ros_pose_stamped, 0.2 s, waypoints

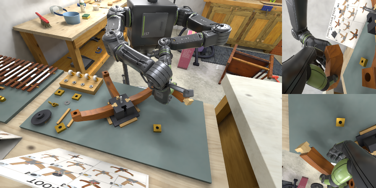R 558 -63 971, -55 75 -37, 21 -30 -93, 50, tips 15 14 125, 21 79 125, 4 79 125, -13 80 121, -27 82 110. L 485 -59 958, 70 15 -69, -57 70 -43, 30, tips 21 -27 124, 22 -72 125, 4 -71 126, -12 -62 121, -27 -87 110. Base. Camera 922 -345 1385, -65 24 -72, 28 96 7
right_pose: {position: {x: 0.5580, y: -0.0627, z: 0.9707}, orientation: {x: -0.786, y: -0.256, z: 0.178, w: 0.534}}
right_gripper: {position: 0.0499}
right_thumb: {thumb_x: 0.0150, thumb_y: 0.0144, thumb_z: 0.1246}
right_index: {index_x: 0.0207, index_y: 0.0794, index_z: 0.1250}
right_middle: {middle_x: 0.0043, middle_y: 0.0792, middle_z: 0.1252}
right_ring: {ring_x: -0.0126, ring_y: 0.0798, ring_z: 0.1213}
right_little: {little_x: -0.0272, little_y: 0.0819, little_z: 0.1097}
left_pose: {position: {x: 0.4847, y: -0.0592, z: 0.9584}, orientation: {x: -0.381, y: 0.838, z: -0.084, w: 0.382}}
left_gripper: {position: 0.0296}
left_thumb: {thumb_x: 0.0211, thumb_y: -0.0266, thumb_z: 0.1236}
left_index: {index_x: 0.0217, index_y: -0.0716, index_z: 0.1253}
left_middle: {middle_x: 0.0036, middle_y: -0.0708, middle_z: 0.1259}
left_ring: {ring_x: -0.0120, ring_y: -0.0619, ring_z: 0.1209}
left_little: {little_x: -0.0273, little_y: -0.0873, little_z: 0.1098}
base: {forward: 0.0000, left: 0.0000, turn_left: 0.000}

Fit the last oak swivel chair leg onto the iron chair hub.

right_pose: {position: {x: 0.5505, y: -0.0546, z: 0.9655}, orientation: {x: -0.811, y: -0.268, z: 0.192, w: 0.483}}
right_gripper: {position: 0.0502}
right_thumb: {thumb_x: 0.0153, thumb_y: 0.0142, thumb_z: 0.1245}
right_index: {index_x: 0.0207, index_y: 0.0796, index_z: 0.1253}
right_middle: {middle_x: 0.0039, middle_y: 0.0791, middle_z: 0.1252}
right_ring: {ring_x: -0.0125, ring_y: 0.0798, ring_z: 0.1213}
right_little: {little_x: -0.0273, little_y: 0.0819, little_z: 0.1097}
left_pose: {position: {x: 0.4846, y: -0.0593, z: 0.9591}, orientation: {x: -0.381, y: 0.837, z: -0.084, w: 0.384}}
left_gripper: {position: 0.0149}
left_thumb: {thumb_x: 0.0205, thumb_y: -0.0759, thumb_z: 0.0949}
left_index: {index_x: 0.0197, index_y: -0.0379, index_z: 0.1116}
left_middle: {middle_x: 0.0047, middle_y: -0.0504, middle_z: 0.1175}
left_ring: {ring_x: -0.0120, ring_y: -0.0615, ring_z: 0.1205}
left_little: {little_x: -0.0275, little_y: -0.0878, little_z: 0.1099}
base: {forward: 0.0001, left: -0.0001, turn_left: 0.000}
